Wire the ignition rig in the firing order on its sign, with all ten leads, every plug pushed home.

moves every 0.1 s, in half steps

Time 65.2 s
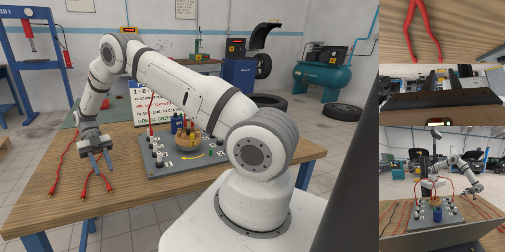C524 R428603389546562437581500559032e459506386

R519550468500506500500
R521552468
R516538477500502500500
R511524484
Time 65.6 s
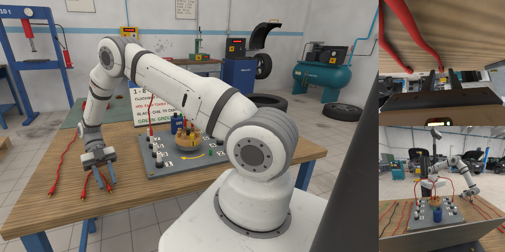C524 R432613383545562435582500557032e458508386

R507514491
R503508495
R502502498
R502502498500500500468
hold
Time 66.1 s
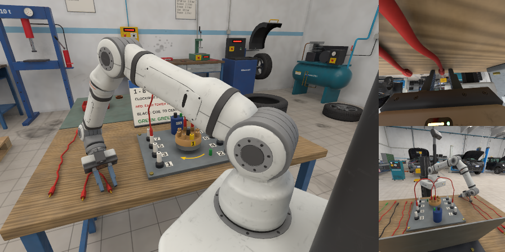C524 R433614382545562435582500557032e458508386

hold
hold
hold
hold
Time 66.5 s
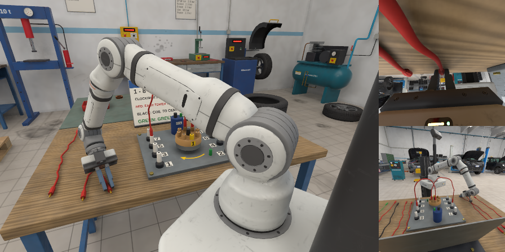C524 R433614382545562435582500557012e457508386

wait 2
R502484500
R502462502502500502500
R503438504509500505500
R503424508515500508500
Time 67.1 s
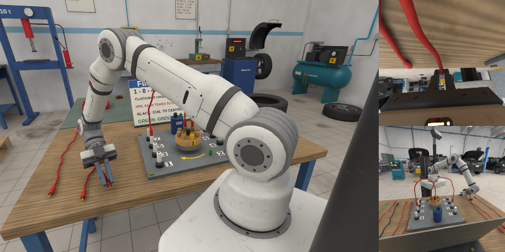C524 R433607383544564437582500557012e460501384

R506422511524500512500
R511424514531498515500
R513428514533498517500
R510430512534498519500
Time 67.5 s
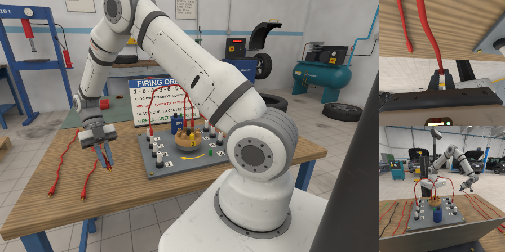C524 R435591385536580452582497557012e470480376

R508428511534498519500
R508426511533498517500
R508424511533500517500
R511426514533500517500
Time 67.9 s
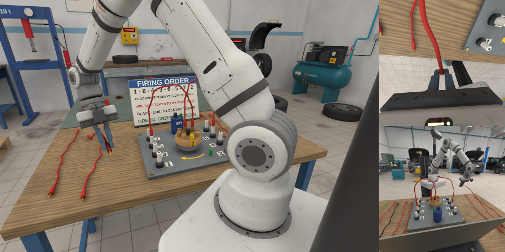C524 R437575388525593474582494556012e484462365

R518434521534498519500
R527444530534498519500
R542460542533500517500
R556474553533502517500
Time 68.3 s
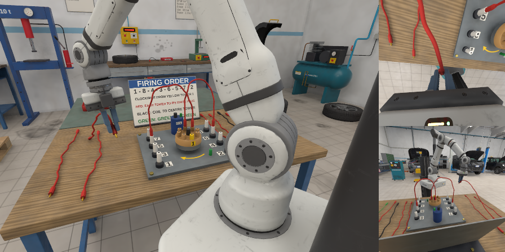C524 R443563394512599498583491555012e500451355

R568492566533502517500
R579506570533500515500
R583516571530500511500
R585522569528502509500
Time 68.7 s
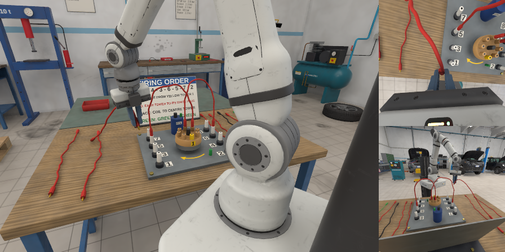C524 R459564408501598521585488552012e513446352

R584526567524502512500
R584526567522500512500
R583524569521498515500
R581522571519498515500
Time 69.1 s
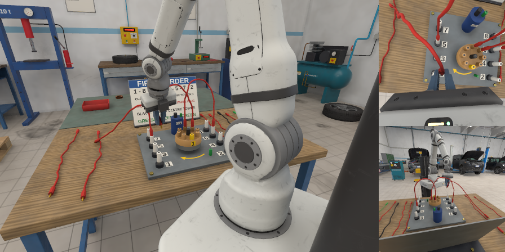C524 R476569423492593537586488550012e520445353

R579516574517500515500
R579512574515500518500
R583508571513500518500
R587506570513500518500
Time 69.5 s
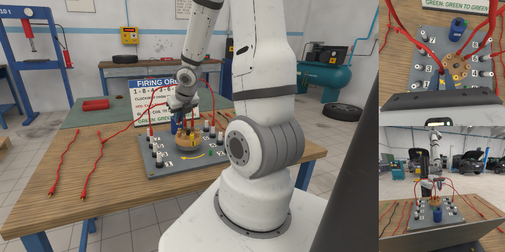C524 R493572438480586546587494549012e525446360

R590508566513500518500
R587512558513498518500
R564524544510500512500
R535532529507502507500
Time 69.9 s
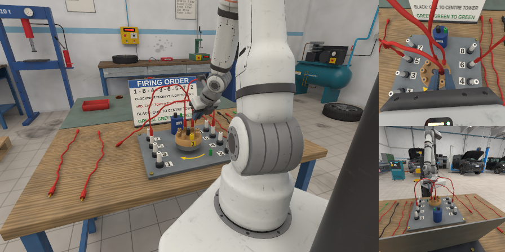C524 R510576449469579553587500550012e532449371

R513528514
R503518506
hold
R500502500
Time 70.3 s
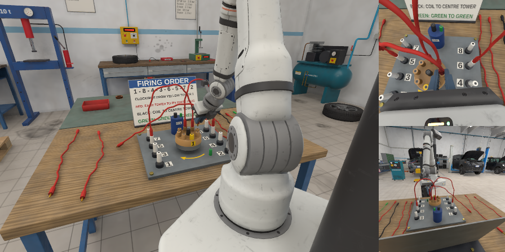C524 R512580451469578555587500549012e533452377

hold
hold
hold
R498510500
R498520502498498500500
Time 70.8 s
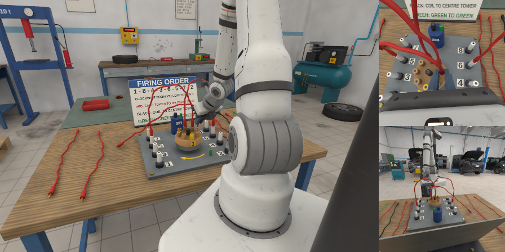C524 R512581451469578554587500550012e533452378

R498524502
R500520502
R500512500
R500506500
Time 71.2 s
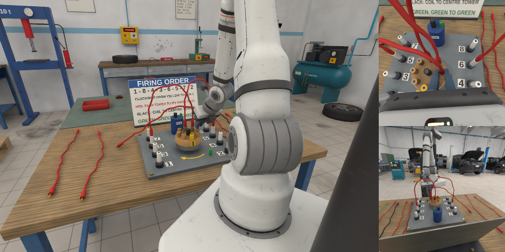C524 R512585452468578554587500550012e533454382

hold
hold
R500510500
R500520500
R500526500498500498500
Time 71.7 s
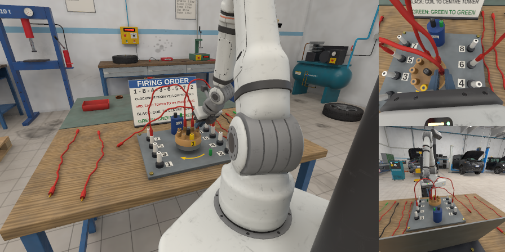C524 R512586452468578554586500550012e533455383

R500530500495500497500
hold
R500524500498502498500
R500512500
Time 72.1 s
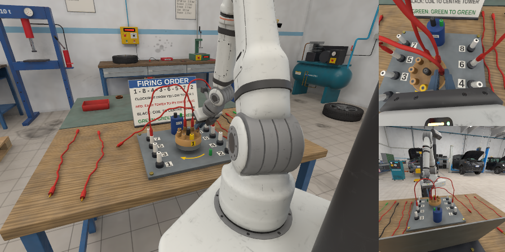C524 R512586452468577555587500550012e532456384

R500502500496500499500
R500498500
hold
hold
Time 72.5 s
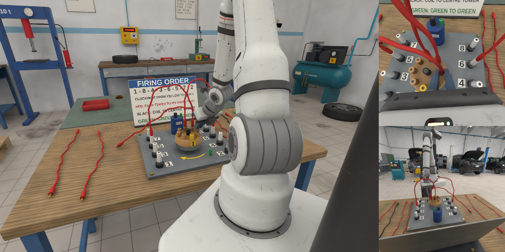C524 R512586452469578554587500550012e532455384

hold
hold
R500498500500500500510
R500498500500500500509
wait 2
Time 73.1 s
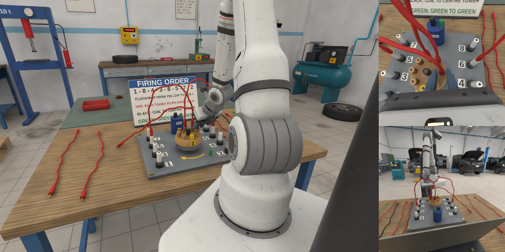C524 R512586452469578554587500550021e532455383

hold
hold
R503492495
R508478486
R506464475497504507500
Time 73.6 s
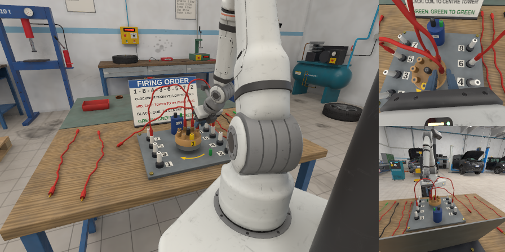C524 R513583450469578554587500550021e533454381

R501460467494510515500
R491468469490516522500
R479484473486518527500
R472496478485520529500
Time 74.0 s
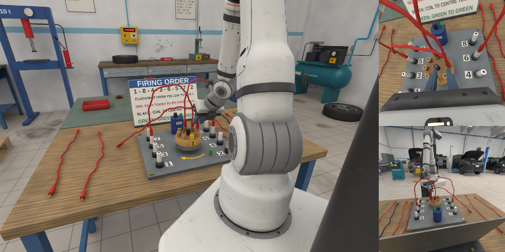C524 R510578444462577552590519539021e534449372

R468500481485522529500
R465502484484522527510
R461504486482522527500
R456504489484524525500
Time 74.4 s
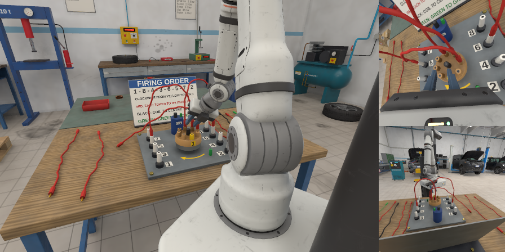C524 R502578441455574550589541520029e532450373

R452502492486526525500
R446502493486528523500
R440502496487530520500
R437504497489532516500
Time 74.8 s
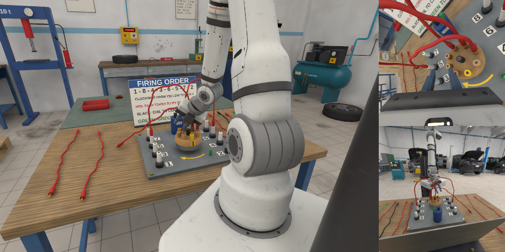C524 R490579439454572553583556496031e527451374

R434506495488534514500
R436508495486534513500
R438512494486534511500
R438516494486534511500
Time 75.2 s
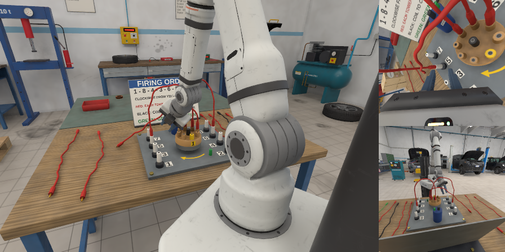C524 R476581438462574556573561470031e517452373

R438520494484534513500
R440522496482532513500
R443524498482532513500
R441524500482530515500
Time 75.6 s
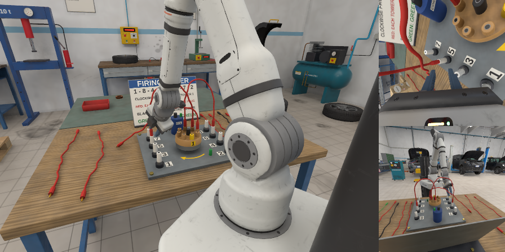C524 R463586437468578554557562446031e506455374

R438524502480528516500
R438520506476528516500
R439516510474526515500
R442514514474524515500
